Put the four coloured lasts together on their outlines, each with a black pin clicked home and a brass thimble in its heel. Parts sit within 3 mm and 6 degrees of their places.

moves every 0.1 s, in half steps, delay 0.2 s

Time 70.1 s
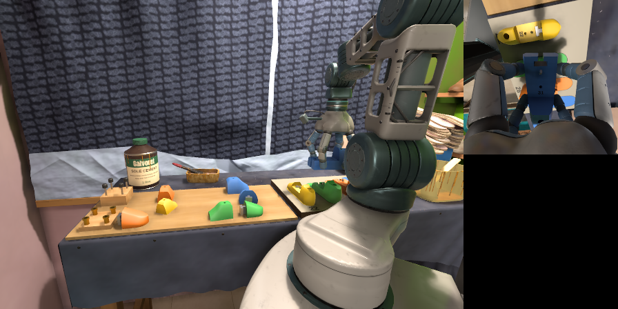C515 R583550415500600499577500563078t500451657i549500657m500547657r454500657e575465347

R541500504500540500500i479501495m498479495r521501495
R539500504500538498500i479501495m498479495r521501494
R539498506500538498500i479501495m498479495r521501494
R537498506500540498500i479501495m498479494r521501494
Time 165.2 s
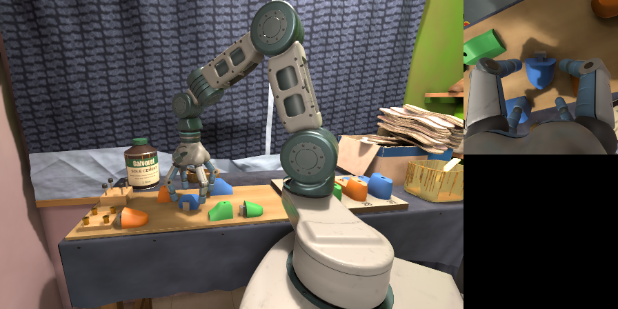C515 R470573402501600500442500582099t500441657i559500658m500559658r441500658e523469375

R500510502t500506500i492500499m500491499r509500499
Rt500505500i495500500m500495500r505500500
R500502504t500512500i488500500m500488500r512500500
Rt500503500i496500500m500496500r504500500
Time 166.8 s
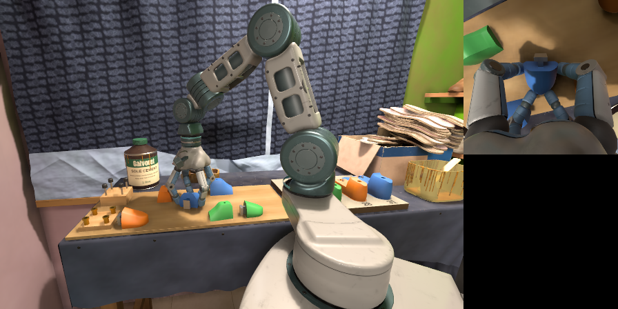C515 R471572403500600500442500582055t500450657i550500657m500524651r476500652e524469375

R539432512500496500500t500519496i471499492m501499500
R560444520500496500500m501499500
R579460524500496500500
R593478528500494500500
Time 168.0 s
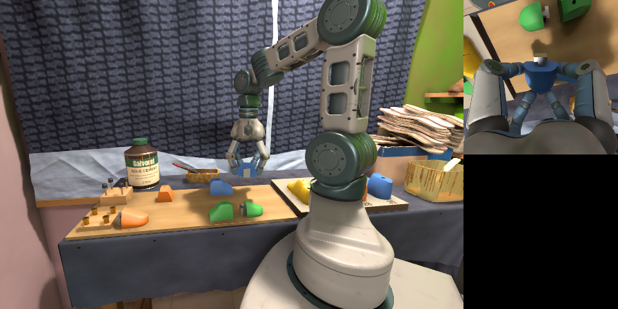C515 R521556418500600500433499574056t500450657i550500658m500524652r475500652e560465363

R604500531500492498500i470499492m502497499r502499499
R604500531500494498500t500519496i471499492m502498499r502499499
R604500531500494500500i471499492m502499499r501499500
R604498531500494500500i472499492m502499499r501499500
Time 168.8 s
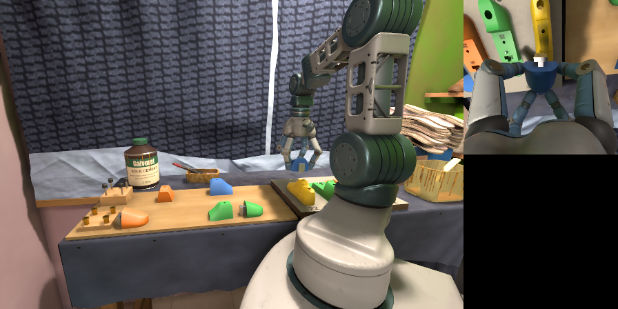C515 R562556431500600499426500567056t500450657i550500658m500525651r475500652e571466364

R604498531500494500500t500520496i469499492m502496499r503499499
R604500531500494498500i469498491m502496499r503499499
R604500531502494498500i470498491m503497499r502498499e542518532
R600506532502494498500t500519496i471498492m503498499r502498499
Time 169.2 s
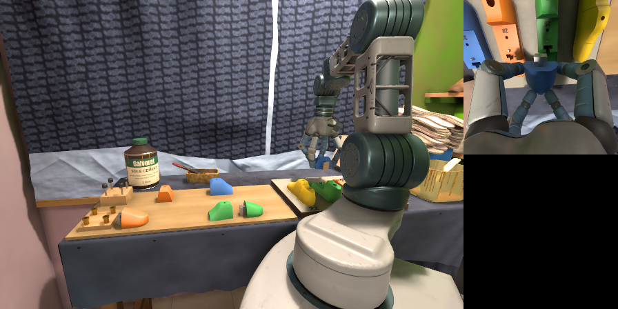C515 R587556438499600499422500563055t500450657i550500658m500524651r476500651e577469371

R595516528500494500500i472498492m503499499r501498500
R581528526500494500500t500518496i472498492m503499499r500498500
R567534521i473498493m503499500r500498500
R550532515502498498500i472498493m503499500r500498500
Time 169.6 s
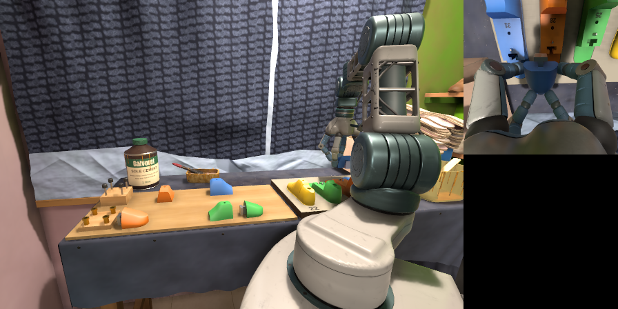C515 R605558444499600499420500559056t500450657i550500658m500524651r475500652e586474379

R531524511502498498500i472498492m503498499r502498499
R517512506i471498492m503498499r502498499
Ri472498492m503498499r501498499
Ri472498492m503498499r501498499
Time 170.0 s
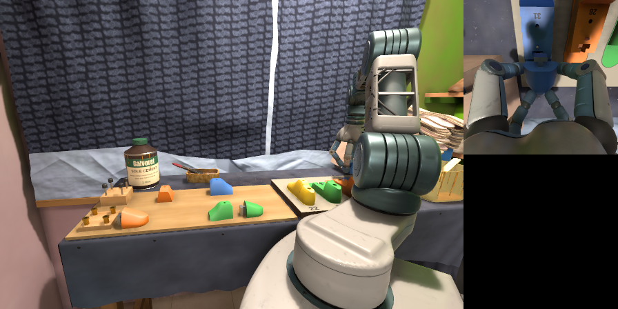C515 R615564447500600500418500558056t500450657i550500658m500525651r475500652e590477383

Ri471498492m503498499r501498500
Rt500519496i471498492m503498499r502498500
Rt500520496i470498491m503497498r503498499
R500504498i470498492m503497499r502498499
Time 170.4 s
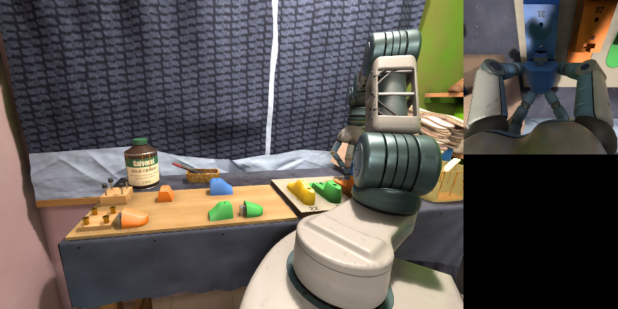C515 R615564447500600500418500558056t500450657i550500658m500524651r475500652e590477383

R500508496502502500500t500519496i471498492m503498499r501498499
R499508494i471498492m504498499r501498500
R499504494502500500500t500518496i472498492m504499499r500498500
R500504496i471498492m504499499r501498500
R500506498504500502500i471498492m504498499r501498499
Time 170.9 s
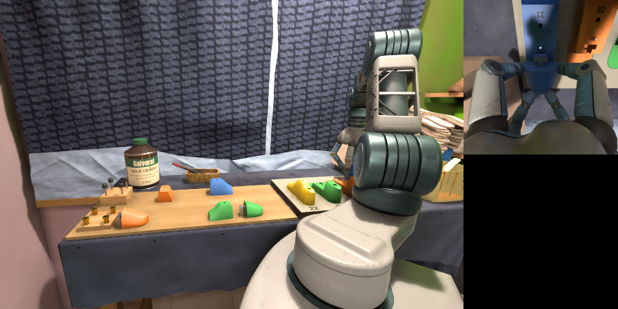C515 R615566446500600501419499558056t500450657i550500658m500524651r475500652e590477382

R500508498506500501500t500519496i471498492m504497499r502498499
R500510498508500501500i470498491m504497499r502498499
R500512498t500520496i469498491m504497499r502498499
R500514500i470498491m504497499r502498499
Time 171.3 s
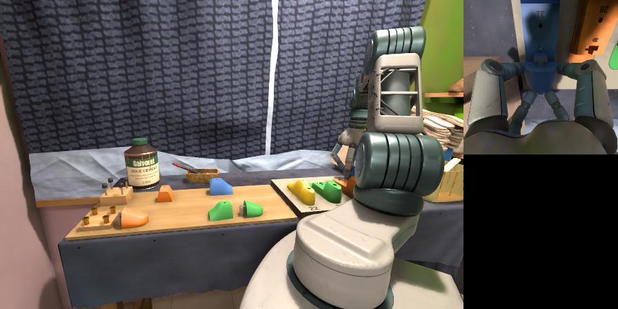C515 R615567446500600505419497558055t500450657i550500658m500524651r475500651e591476380

R500514500i470498491m504498499r502498499
R500514500t500519496i470497492m504498500r501498500
R500514500i471497492m504499500r500498500
R500516500i471497491m504499499r500497500
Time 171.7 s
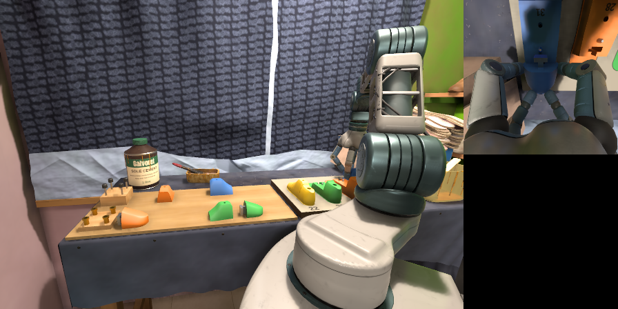C515 R615569446500600505419497558055t500450657i550500658m500524651r476500651e591476380

R500516498i471497492m504499499r500497500
R500514500t500518496i472497492m504499499r500497500
R500512500t500519496i471497492m504499499r500497500
Ri470497492m504498500r501497500
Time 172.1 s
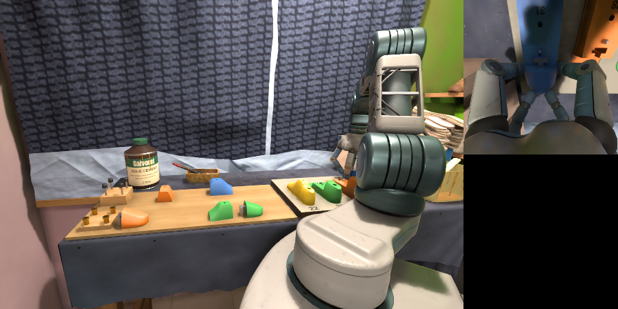C515 R615572446500600505419497558056t500450657i550500658m500524651r475500651e591477381

Ri470497491m504497499r503500499
Ri470497491m504497499r501500500
Ri470497491m504498499
R500504500t500517497i474497493m503499500
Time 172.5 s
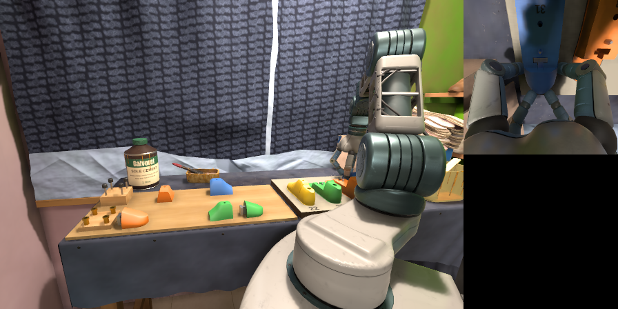C515 R615573446499600505419496558056t500449657i551500658m500524651r476500652e592477381

Rt500508499i488499498m502500500
Rt500499500i501500500r499500500
R500496498t500497500i503500500m500503500r498500500
R502484498t500500499i499500500m500501500r499500500
R500458498t500499500i501500500m500503500r498500500
R498434498t500495500i505500500m500509502r490500502
R485428495502502500500t500495501m500523505r477500505
R473434489500508500500t500499501i502500500m500524506r476500505
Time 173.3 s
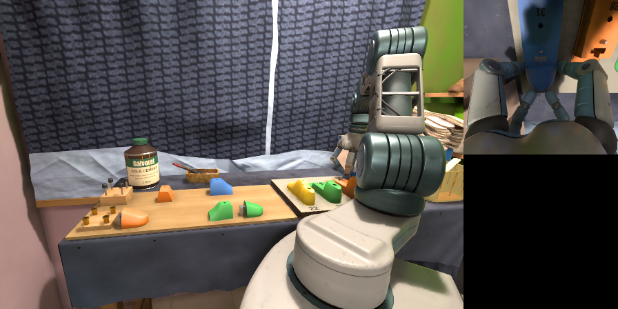C515 R615567446499600506419496558060t500447657i552500658m500526651r474500652e590475379

R452450479498514502500t500501500m500520504r481500504e476480464
R431466471498518502500m500512502r489500502e471478457
R414482463498522502500r494500501
R401492458498524502500
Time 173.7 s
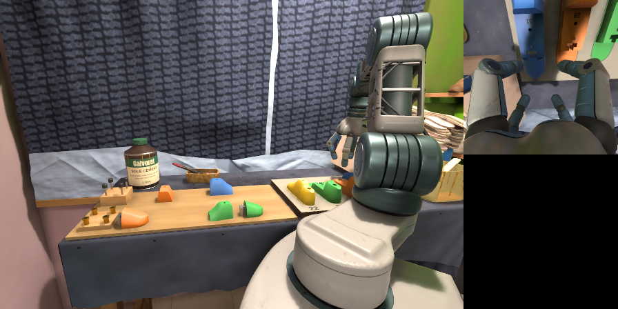C515 R605554442499600506424496565088t500445657i556500658m500551657r449500657e585470371

R397498457498526502500m500502500r498500500
R397500457498528502500
R397500457498528502500
R395500459498526502500
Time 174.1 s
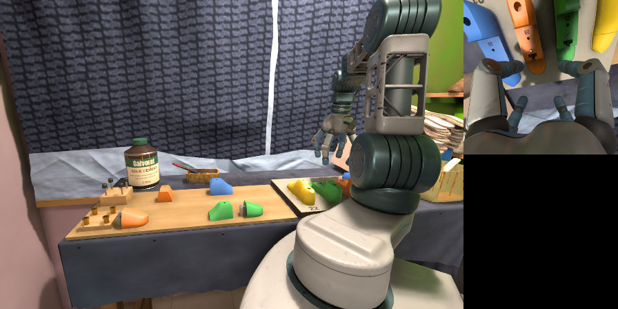C515 R584553433500600506438495579091t500445657i555500658m500554657r446500658e576466360

R395500457498526502500
R395500457496526502500
R397500457496526502500e492502477
R397500457498526502500
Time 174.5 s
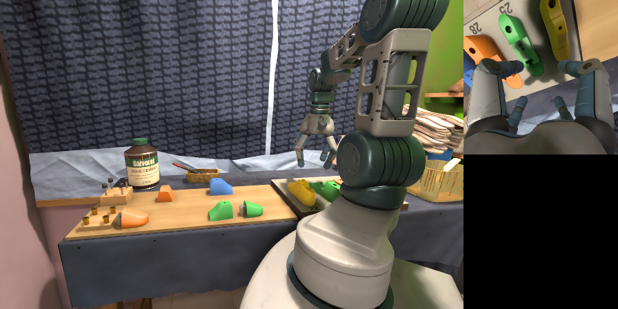C515 R565553425500600506453495588091t500445657i555500658m500555657r445500658e571465352

R397500457498526502500
R395500457498526502500
R395500457498528502500
R395500457498528502500
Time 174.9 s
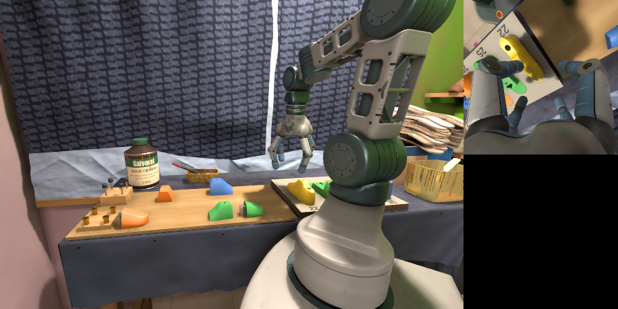C515 R544553416501600505471496596091t500445657i555500658m500555657r445500658e569466349

R395500459498526502500
R397500457496526502500
R397500457498526502500
R397500457498528502500
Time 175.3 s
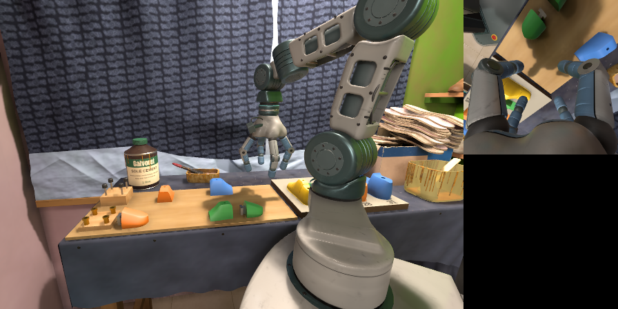C515 R519553405501600504493497600091t500445657i555500658m500555657r445500658e565467352

R395500457498528502500
R397500457498526502500e445492534
R397500459498526502500e439492533
R397500459498528502500
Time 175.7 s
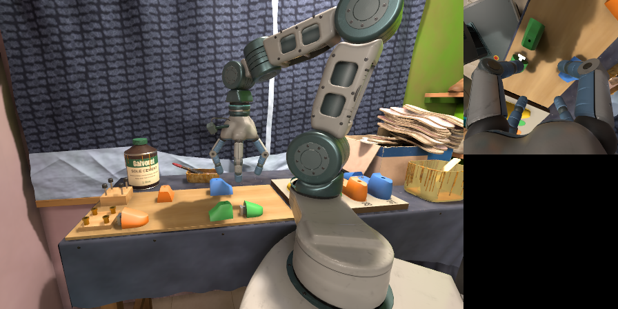C515 R497553396501600503513497599091t500445657i555500658m500555657r445500658e555466358

R395500457498528502500
R397500457498526500500
R399504456498526500500
R397510457500526502500
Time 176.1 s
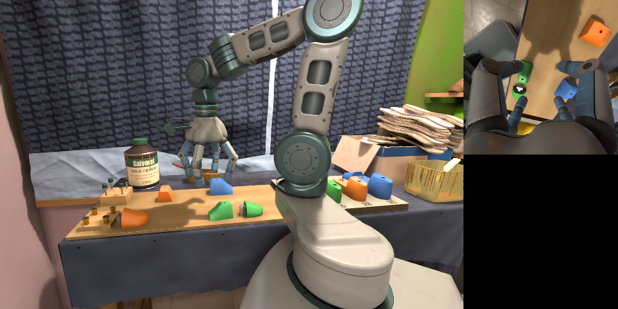C515 R476553387501600501532498595091t500445657i555500658m500555657r445500658e539465363

R401522458500526502500
R407536461500526502500
R420544468500522502500
R437544472500516502500
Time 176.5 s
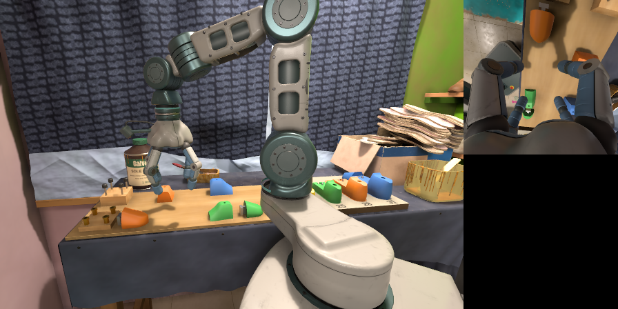C515 R457556379502600501548498588091t500445657i555500658m500555657r445500658e519466363

R456534481498512502500
R471522489
R485510495500504502500
hold
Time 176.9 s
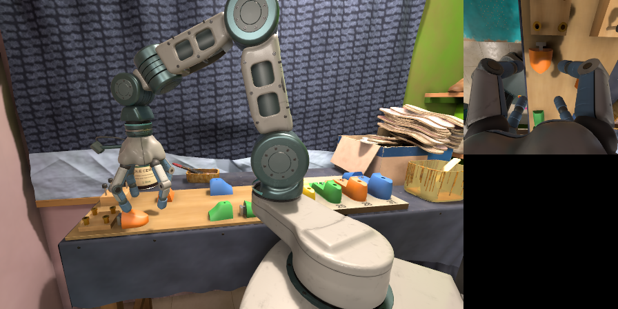C515 R444565374501600500558499582091t500445657i555500658m500555657r445500658e507468363

hold
hold
R502504502
R502508502498498502500
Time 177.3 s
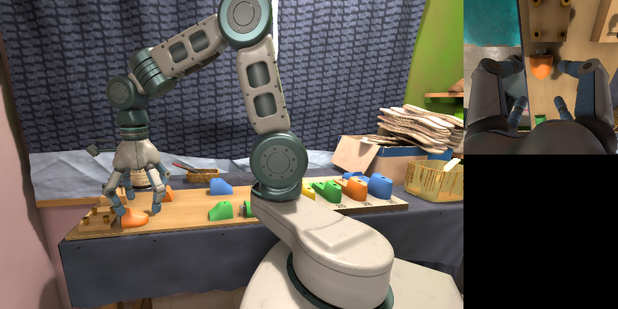C515 R444565373501600500558499581091t500445657i555500658m500555657r445500658e507468363

R502510502
R500512502
R500522500
R500530500
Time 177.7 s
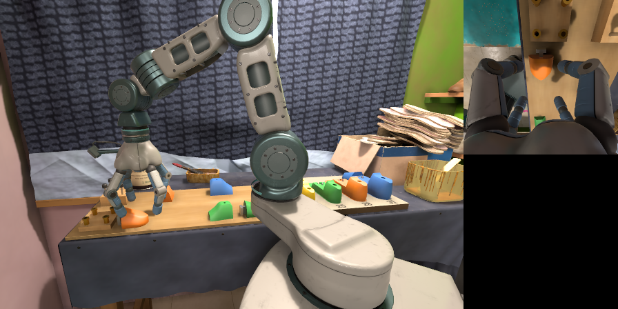C515 R444567374500600500558500582091t500445657i555500658m500555657r445500658e507468363

R502532500
R500528500
R500524500
R500518500r501500500
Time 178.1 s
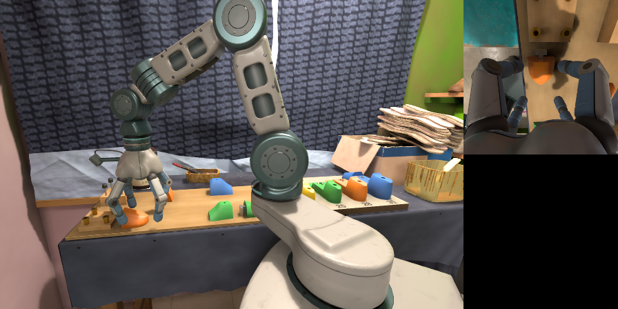C515 R444573374500600500558500582091t500445657i555500658m500555657r445500658e504469364

R500512500t500506500i491500499m500492500r509500499
R500506500t500503500i497500500m500498500r502500500
R500504500t500508499i488500498m500488498r512500498
Rt500499500i502500500m500502500r498500500
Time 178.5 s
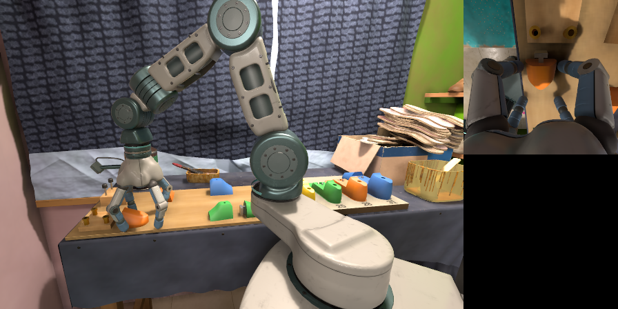C515 R444576374500600500558500582086t500447657i552500657m500552657r449500657e502469364

Rr497500500
Rt500499501i501500501m500497501r504500501
Ri500500501m500491500r504500500
Rt500504500i495500500m500495500
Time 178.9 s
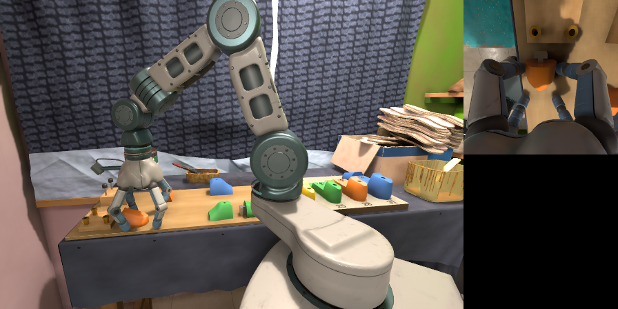C515 R444577374500600500558500582084t500448657i551500657m500551657r450500657e502469364

Rt500513497i481500496m500485496r515500496
Rt500521495i470500491m500476492r526500492
Rt500521494i469500490m500474491r527500491
Rt500522494i468500489m500481493r520500493
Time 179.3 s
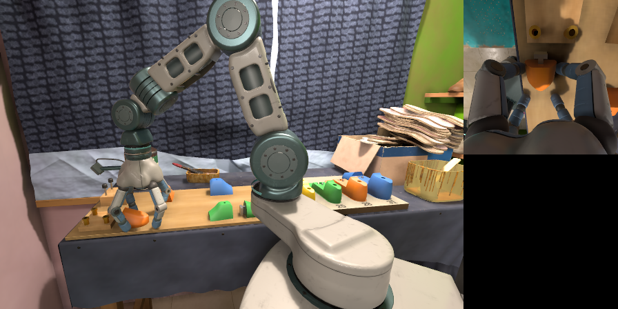C515 R444577374500600500558500582068t500452657i547500657m500539656r460500656e502469364

Rm500491497r509500497
Rm500498500r502500500
hold
hold
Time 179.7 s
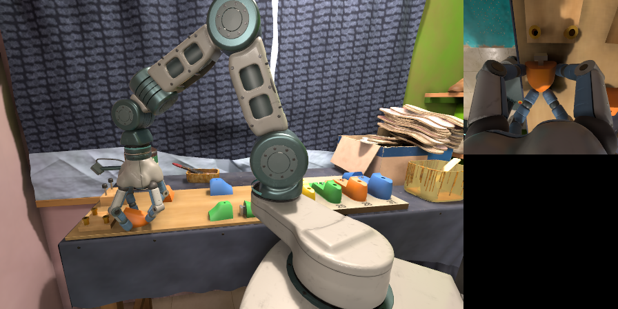C515 R444577374500600500558500582046t500454657i546500657m500519649r482500649e502469364

R506488503500498500500
R515472506500496500500
R532448515500492500500
R548430521500486500500
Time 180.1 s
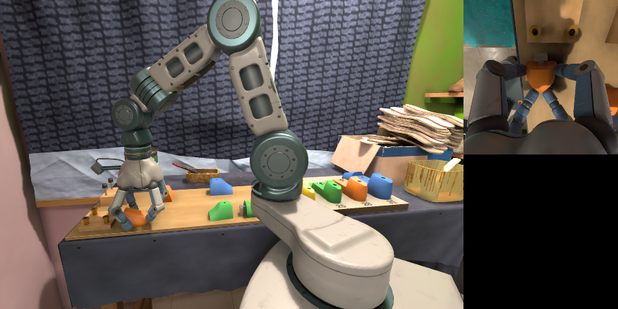C515 R445574374500600500557500582046t500454657i546500657m500519650r481500650e504469364

R565424529500480500500e593486506
R578430534500476498500t500520495m501498499r502500499
R589442539500474498500
R593454541500472498500
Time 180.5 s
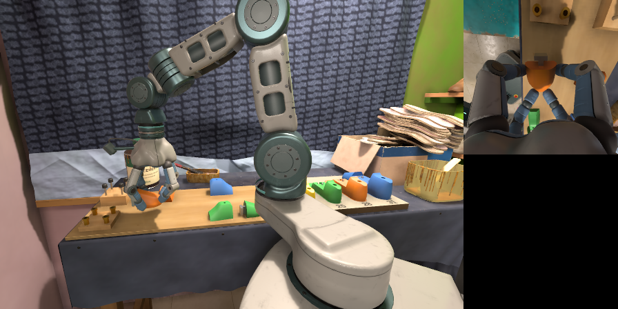C515 R458559380499600500545500589046t500454657i546500657m500519650r481500650e523466364

R599470544500470498500
R603484545500470498500
R603494545500470500500
R603498545500470500500
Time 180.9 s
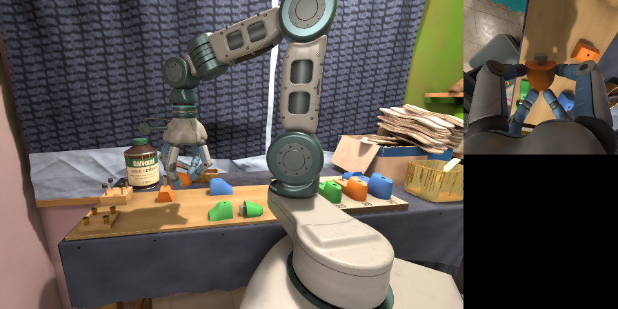C515 R478552389500600500525500597046t500454657i546500657m500519649r481500650e542465362

R601500546500470498500
R601500546500470498500i468500490m501498499
R601500546500470498500m501498499
R601498546500470500500m501498499
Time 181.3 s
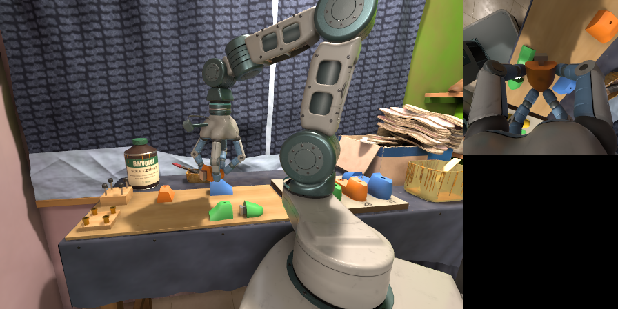C515 R500552399499600500503500600046t500454657i546500657m500519649r481500650e556466358

R601500546500470500500m501497499
R603500545500470498500m501497499
R603500545502470498500m501498499r503500499
R601498546502468498500m502498499
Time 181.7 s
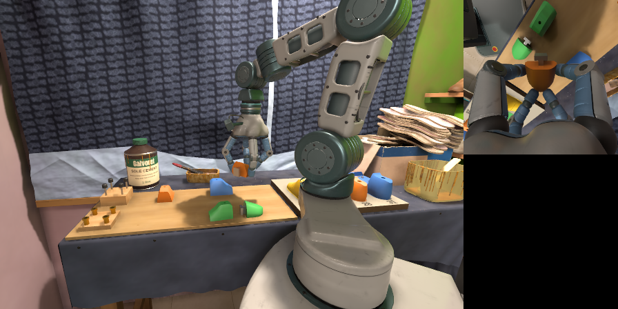C515 R521552408499600499482501598045t500454657i546500657m500518649r481500650e563466354

R601498546502468500500m502498499e523496504
R599500546500470500500m502498498e519496512
R601500546500470500500m502497498e516498516
R599500546502470498500m502497498
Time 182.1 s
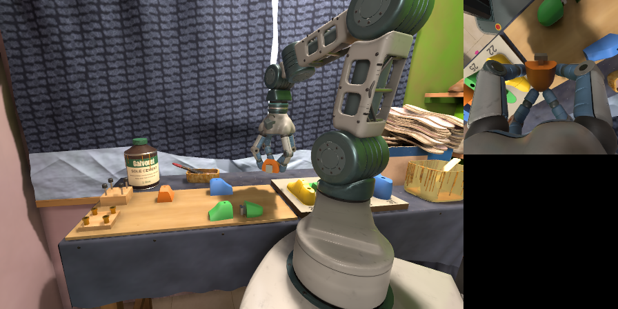C515 R543552418499600499460500592045t500454657i546500657m500518649r482500650e568465354

R601500546502470498500i468499489m502498499
R601500546502470498500i468499489m502498499r502499498
R602506548500470500500i468499489m502498499r502499498
R599514546500470500500i468499489m502498499r502499498
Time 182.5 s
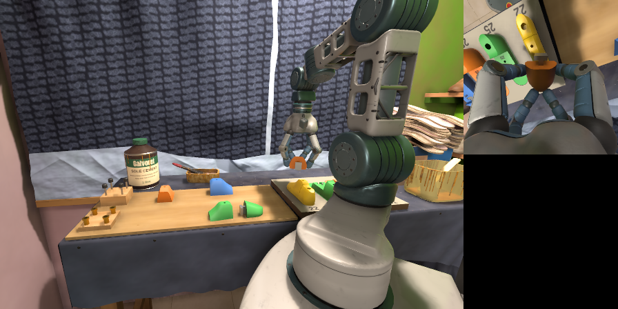C515 R564552427499600499441500581045t500454657i546500657m500518649r482500650e571465359

R595530544502470498500i468499489m502498499r502499499
R589542541502472498500i468499489m502498499r502499499
R574548534502478500500i468499489m503498498r502499499
R557544528502482500500i468499489m503497498r502499499
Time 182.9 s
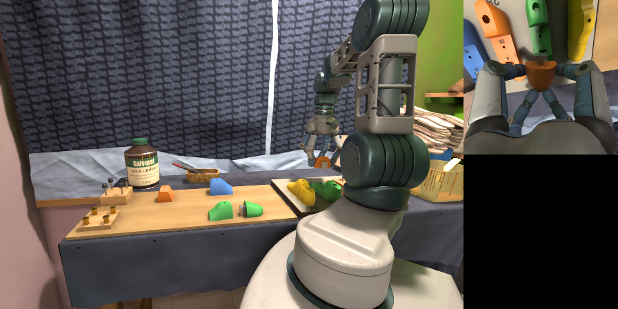C515 R585558436499600499425500566045t500454657i546500657m500518649r482500649e577468369

R536532518502488498500i468499489m503497499r502499499
R522520514502494498500i468499489m503498499r502499499
Ri468499489m503498499r502499499
R502502502i468499489m503498499r502499499
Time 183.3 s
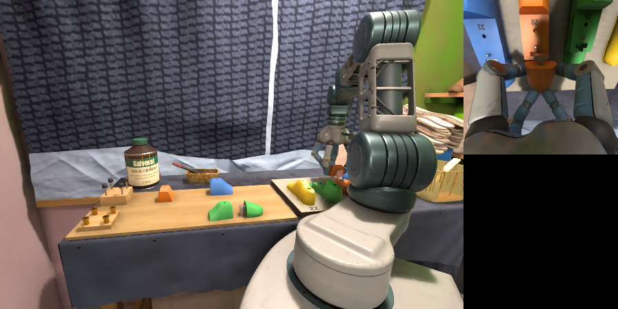C515 R594565440499600499419500559045t500454657i546500657m500518649r482500649e581471376

Ri468499489m503498499r502499499
Ri468499489m503497499r503499499
Ri468499489m503497499r503499499
R500502500498498500500i468499489m503497499r502499499
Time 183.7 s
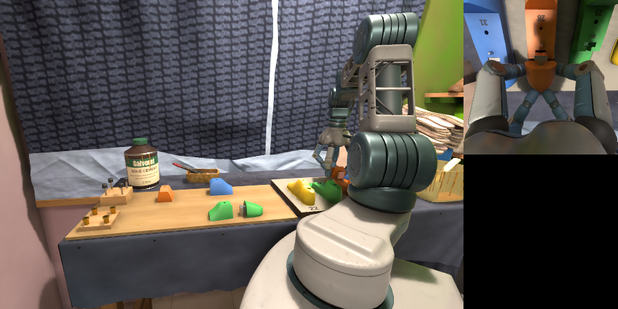C515 R594565441500600500419500559045t500454657i546500657m500518649r482500649e581471376

R500506498i468499490m503497499r502499499
R500508498498500500500i468499489m503497498r502499498
R500506496i468499489m503497498r502499498
R499506494i468499489m503497498r502499499
R500506496502500500500i468499489m503498498r502499499
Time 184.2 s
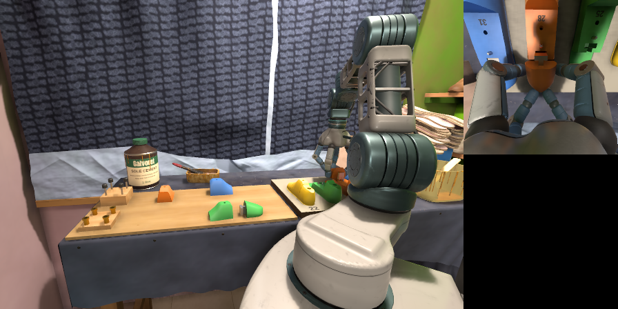C515 R594567440499600499419500558045t500454657i546500657m500518649r482500649e581471377

R500506498504500500500i468499490m503498499r502499500
R500508500506500501500i468499489m503498498r502499499
R500510498508500501500i468499489m504498499r502499499
R500512500i468498489m504498499r502499499
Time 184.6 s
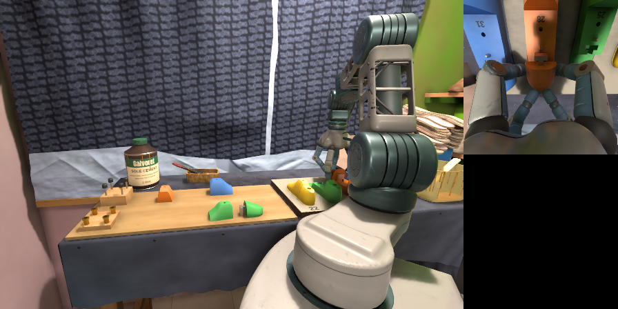C515 R594568440499600501419499558045t500454657i546500657m500518648r482500649e581471376

R500514500i468498489m504498499r502499499
R500514500i468498489m504498499r502498499
R500514500i468498489m504498499r501498499
R500514500i468498489m504498499r501498499
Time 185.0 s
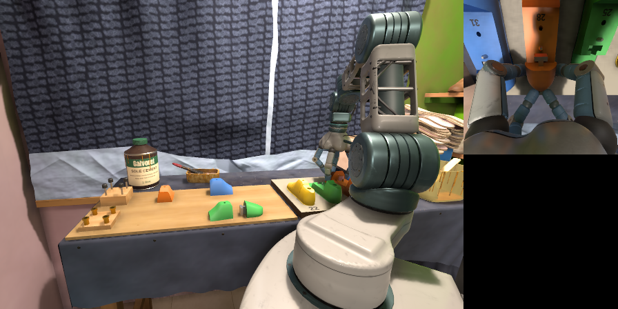C515 R594570440499600503419498558045t500454657i546500657m500518648r482500649e582471375

R500516500i468498489m504498499r501498499
R500514500i468498490m504499500r501498500
R500510500i468498489m504499500r501498500
R500506500i468498489m504499500r501498500
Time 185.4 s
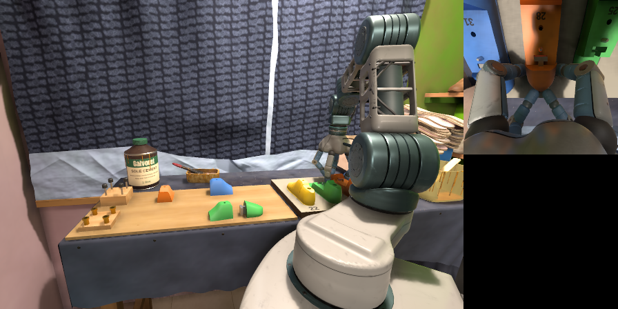C515 R594573440499600503419498558045t500454657i546500657m500518648r482500648e582472377

Ri468498489m504498500r501498500
Ri468498489m504499499r501498499
Rt500519495i468498489m504499499r501498499
Rt500512498i480499495m503499500r500499500
R500506500t500502499i497500499m501500500
R500502500t500498500i502500500m500502501r498500501
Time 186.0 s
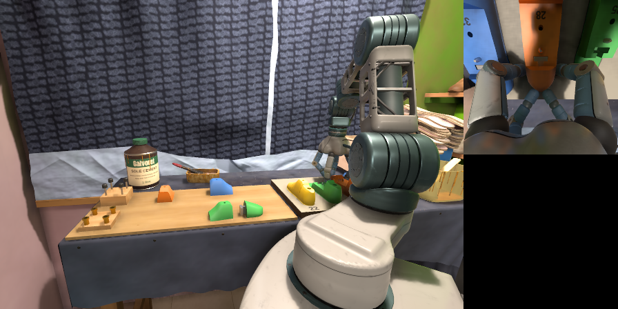C515 R594573440499600503419498558045t500454657i546500657m500518648r482500648e582472377

R500488500500498500500t500497500i504500500m500504501r496500501
R500468498t500499500i501500500m500502500r498500500
R500440498502502500500t500498500i502500500m500503500r497500500e501490470
R493428495500506500500t500496500i503500500m500519505r481500505
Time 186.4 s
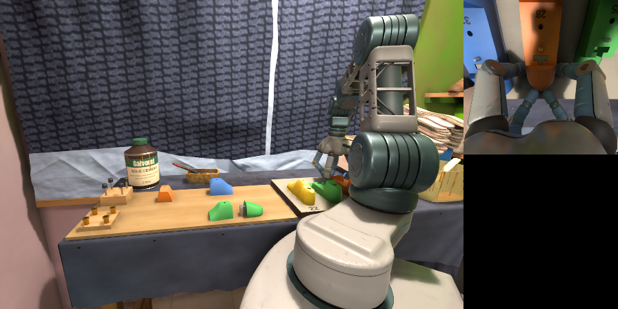C515 R594570440499600503418498557050t500451657i550500657m500520649r480500649e582471375

R482428486500512502500t500499500i501500500m500524507r476500507
R468442479500518502500m500524507r476500507
R456460468498526500500t500501501m500516504r484500504
R446476461498532500500m500509502r491500502
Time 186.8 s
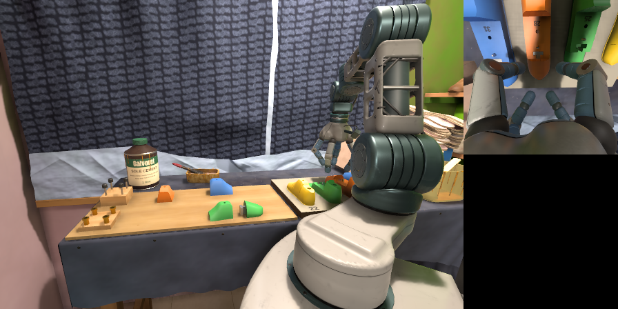C515 R592557438499600504422497563069t500449657i551500657m500537654r463500654e580468367

R439490458498536502500m500505501
R439496454498538502500
R437500454498538502500r498500500
R437500454498538500500
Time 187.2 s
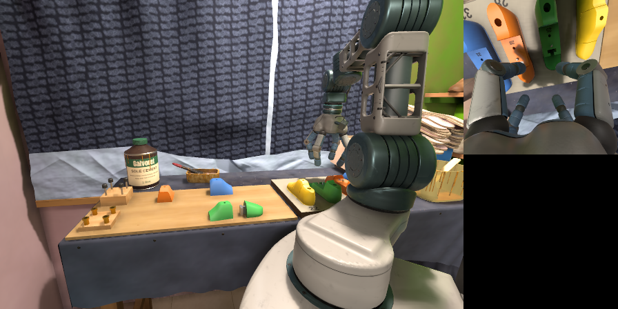C515 R579553428499600503442497581081t500450658i551500657m500549657r451500657e575466358

R437500454498538500500
R437500454498538502500m500501500
R437500454498538502500e500504464
R437500454498538502500
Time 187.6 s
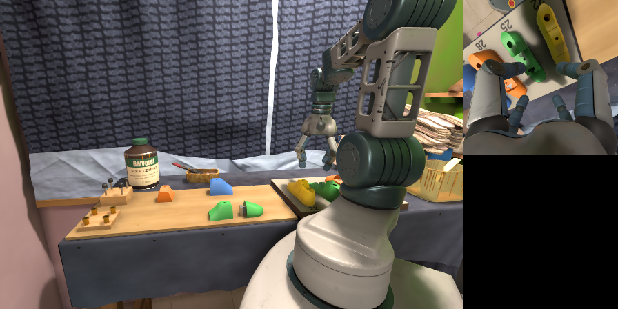C515 R567553420500600503464497593081t500450658i551500657m500550657r450500657e572465348

R437500454498538502500
R437500454498540502500
R437500454496540502500
R437500454496538500500
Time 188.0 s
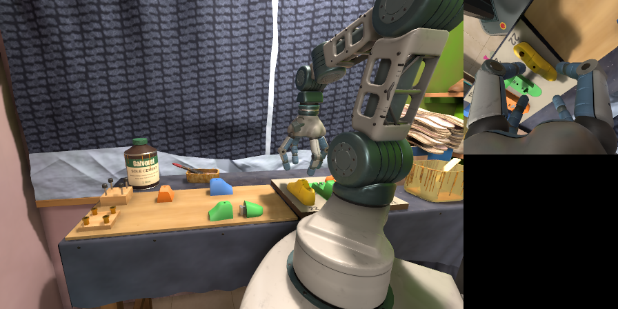C515 R554553410500600503491497600082t500450658i551500657m500550657r450500657e572467341

R437500454498538500500
R437502454498538502500e522512500
R437508454498540502500e528504515
R441518456498538500500e521498528
